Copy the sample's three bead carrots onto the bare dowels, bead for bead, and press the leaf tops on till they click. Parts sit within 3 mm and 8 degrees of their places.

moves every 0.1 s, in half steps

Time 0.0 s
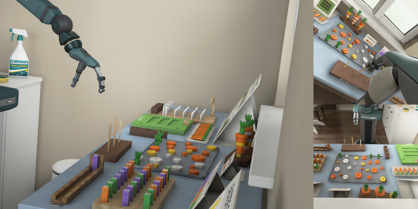C510 R444572714500600500592500460096t515488623i521606624m504606625e341485754

hold
B504500502
B515500507
B530500515
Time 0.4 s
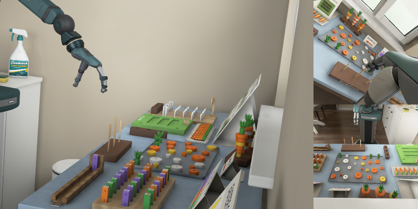C510 R448572714501600500592500461096t515488623i521606624m504606625e344485753

B543501522
B553501527
B560502529
B563502530
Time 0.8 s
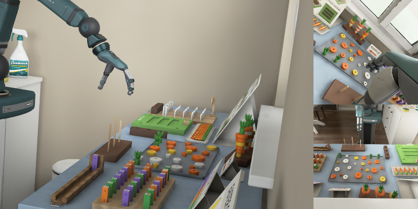C510 R473572717500600500595500468096t515488623i521606624m504606625e364485748

R503500501 B561502530
B554501526
B545501521
B532501515
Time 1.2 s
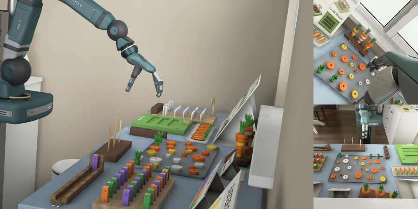C510 R494572720500600501597500475096t515488623i521606624m504606625e386485743

R497500499 B517500509
R496498500
hold
hold
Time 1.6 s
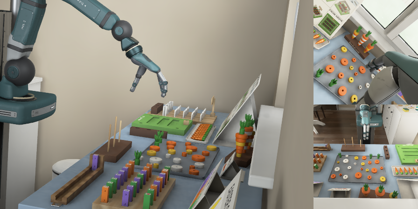C510 R498572721500600500597500476096t515488623i521606624m504606625e391485743

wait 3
Ri501500500m501500500
Ri502500500m502500500
hold
hold
Ri501500500
hold
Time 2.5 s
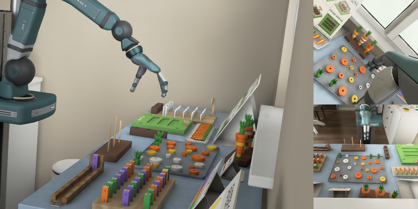C510 R498572721500600500597500476096t515488623i523605624m506606625e390485743

hold
R511502483500502500500t500506501i500491501m500493500
R525504465499506498500t500511501i500485501m500488500
R540506442499510498500t500514501i500486501m500488500
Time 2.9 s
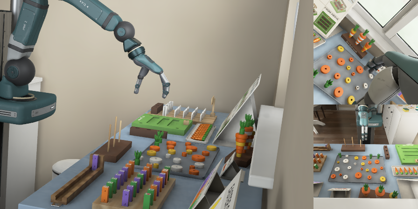C510 R501572718500600500597500474090t515493624i524597626m506600625e393485742

R547508428499512498500t500513500i500489500m500488500
R549510417499514498500t500512500i500489500m500488500
R547512411499514498500t500512500i500490500m500488500
R542510409499512498500t500513500i500489500m501488500
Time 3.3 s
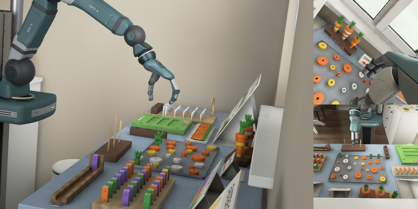C510 R512575699501600500593499464056t515511624i524581626m506583625e405489736

R537510408497512499500t500511500i500488500m501488500
R534512405500512500500t500510500i500488500m500488500
R528512407500512500500t500509500i500494500m500489500
R522510423500510500500t500508500i500495500m500495500
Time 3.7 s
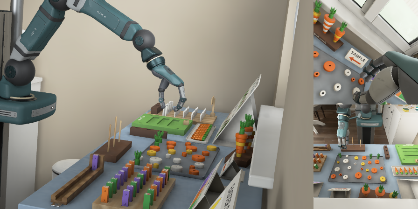C510 R519577681500600500590500456031t515523625i524569626m506569625e415495728

R514506443500508500500t500503500m500496500
R505502468i500498500m500499500
R501500487t500504499i500496499m500496499
Rt500501500i500499500m500499500
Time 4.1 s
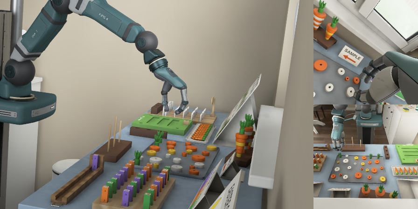C510 R520578675500600500589500454026t515526624i524566626m507567625e418498724

Rt500505499i500497499m500497499
Rt500500501i500501500m500501500
hold
R506508498t500499500
R516524492
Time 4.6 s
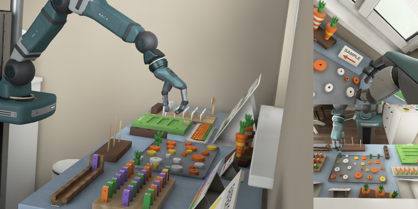C510 R520578675500600500589500454023t515527625i524565625m507566625e418499724

R528542485
R541560480
R549570477
R552574473
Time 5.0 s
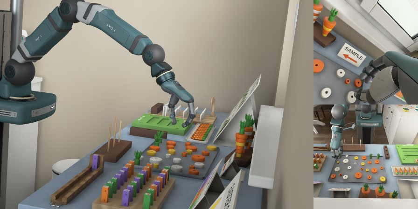C510 R527587672500600500589500454023t515528624i524566625m507567625e427507719

R552574473
R548574475
R541566480
R529550487
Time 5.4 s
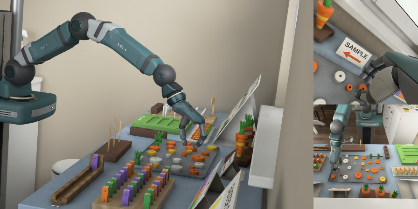C510 R538604666499600500589501454023t515528624i524566625m507567625e437520714

R516532492
hold
hold
hold
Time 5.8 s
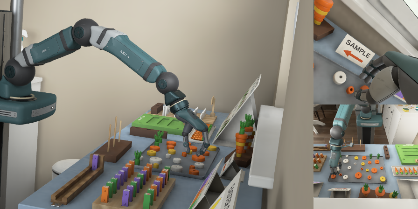C510 R540608665500600500589500454023t515528624i524566625m507567625e440524713

hold
R500518500
R501536502
R501548502
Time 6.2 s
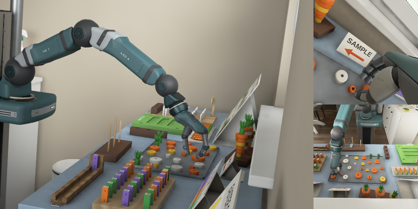C510 R540611665500600500589500454023t515528624i524566625m507567625e440525713

R500548500
R500540500
R500530500
R500514500
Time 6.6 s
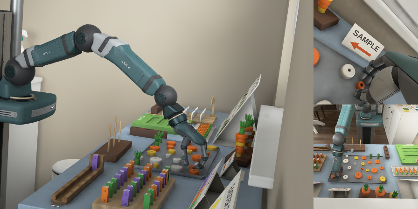C510 R540620665500600500589500454023t515528624i524566625m507567625e442529712

hold
hold
R500500500t500504500i500496500m500495500
Rm500490500
Rt500504500i500495500m500495500
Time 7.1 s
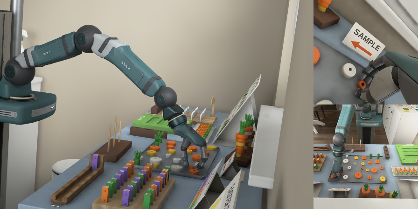C510 R540621665500600500589500454017t515530624i524563625m507562625e442529712

Rt500503500i500495500m500495500
Rt500503500i500495500m500497500
Rt500499500i500498500m500499500
Rt500504499i500499499m500499499
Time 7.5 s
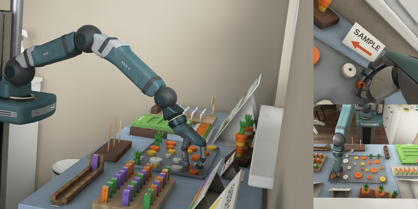C510 R540621665500600500589500454012t515531624i524559626m507558626e442529712

Rt501510497i499497498m499497498
Rt501513496i499496498m499495497
hold
Ri499494498m500495498
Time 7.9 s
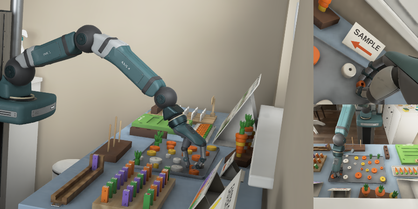C510 R540621665500600500589500454009t516534623i524560625m506558624e442529712

Ri499493498
hold
R498496501
R494480502
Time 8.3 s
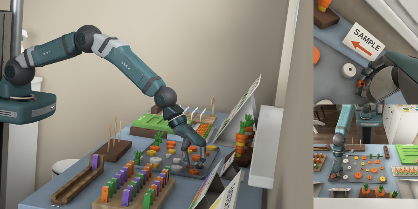C510 R540621665500600500589500454009t515534623i524559625m506557624e442529712

R485460506
R462444517
R436442529
R419444536
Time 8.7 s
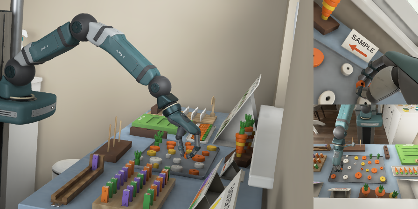C510 R533611669501600500589499454009t515534623i524559625m506557624e436518715

R414452538
R412458538501502502500
R410458539
R410458539
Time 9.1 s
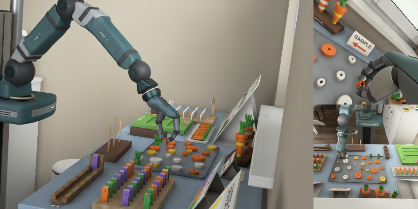C510 R515601677501600500588499453009t515534623i524559625m506557624e421501722

R410458539
R408460540
R408458540501502502500
R410458539
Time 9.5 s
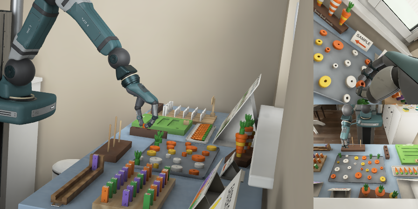C510 R496593685501600499588499452009t515534623i524559625m506557624e405490730

R412460538501502504500
R412462538501502504500
R416468537
R434486528501502502500
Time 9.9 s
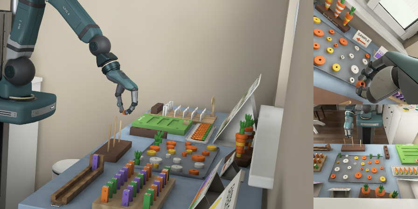C510 R480586692501600499587499452009t515534623i524559625m506557624e386484740

R458504519
R481510507
hold
hold
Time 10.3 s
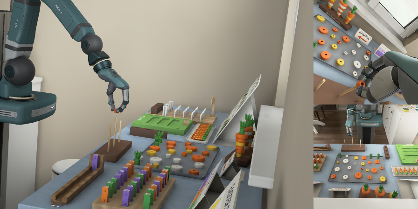C510 R473586696500600500587500451009t515534623i524559625m506557624e382484743

R500500500
hold
R500500500
R501502497
R501506497
R500508500
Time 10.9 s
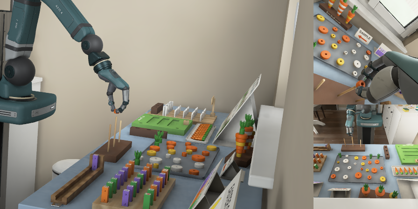C510 R473586695500600500587500451009t515534623i524559625m506557624e382484742

R500510500
R500510500i498492497
R500510500
R500508500
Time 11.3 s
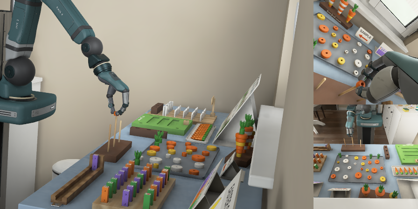C510 R473588695500600500587500451009t515534623i524559625m506557624e384484742

R500508500
R500508500
R500506500
hold
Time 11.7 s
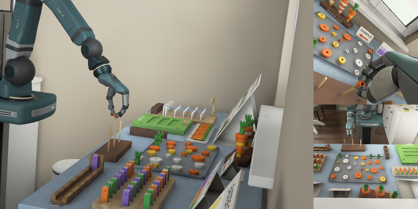C510 R473590695500600500587500451009t515534623i524559625m506557624e385484741

hold
hold
R500516500
R500536500
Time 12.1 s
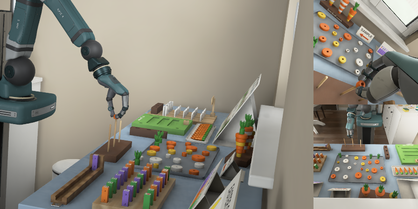C510 R473592695500600500587500451009t515534623i524559625m506557624e385484741

R500554500
R500562500
R500568500
R500566500
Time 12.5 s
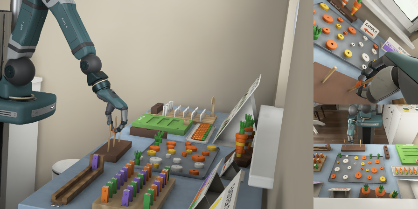C510 R473605695500600500587500451009t515534623i524559625m506557624e394486736

R500552500m500497499
R498538501
R498520501
hold
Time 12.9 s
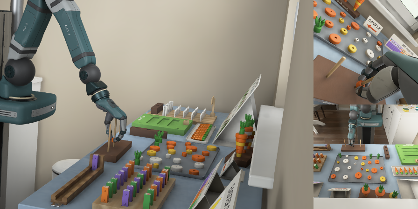C510 R473612695500600500587500451009t515534623i524559625m506557625e400488732

hold
hold
R500502500t501505499i499496499m500498500
R500504500t501500500i500499500m500499500
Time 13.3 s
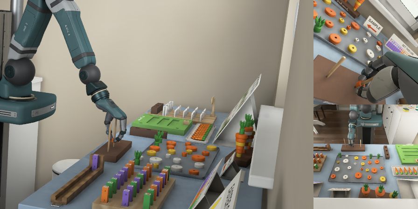C510 R473612695500600500587500451010t515534624i524559625m506558625e400488732

Rt500498500i500502500m500502500
R500496500t500496500i500504500m500504500
R500474500t500491500i500510500m500512500
R500446500t500491500i500510500m500513500
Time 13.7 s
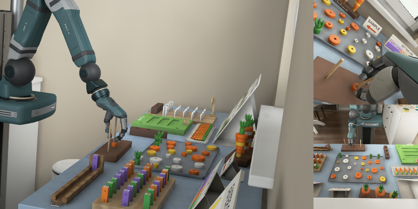C510 R473609695500600500587500451023t515527624i524566625m506565625e399488733

R500416500t500494500i500507500m500508500
R500394500i500502500
R500386500
R505394496
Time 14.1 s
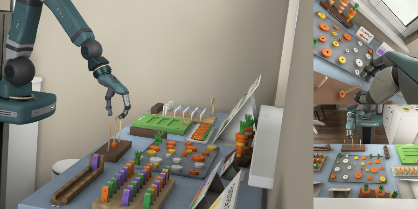C510 R473587695500600500587500451032t515523624i524570625m506570625e385484741

R527446481500502500500
R553506464
R568556454
R568576454500502500500
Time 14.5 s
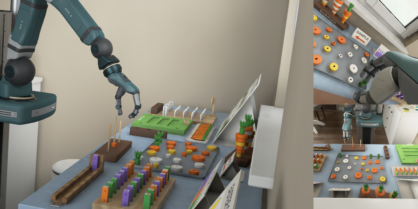C510 R483590688499600500587500450032t515523624i524570625m506570625e391485737

R565586458
R561586459
R547574467
R532556477
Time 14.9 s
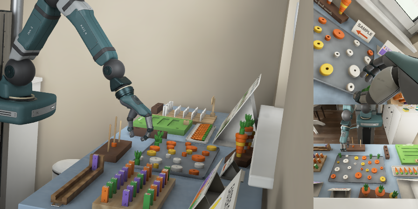C510 R494606680499600500586501449032t515523624i524570625m506570625e410493726

R515532490
hold
hold
hold
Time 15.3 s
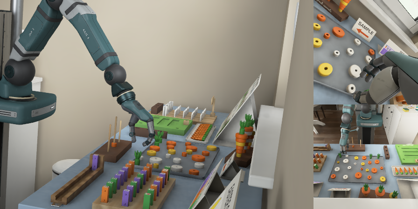C510 R496608680500600500586500449032t515523624i524570625m506570625e413496724

R502518499
R502536499
R500548500
R500550500
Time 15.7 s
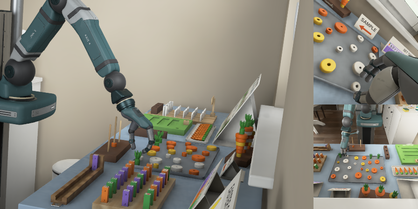C510 R496615680500600500586500449032t515523624i524570625m506570625e416498722

R500542500
R500530500
hold
R500504500
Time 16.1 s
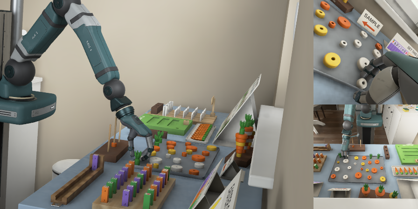C510 R496621680500600500586500449032t515523624i524570625m506570625e420501720

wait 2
Rt500504500i500495500m500495500
Rt500510500i500490500m500489500
Rt500508500i500493500m500493500
Rt500501500i499500500m500500499
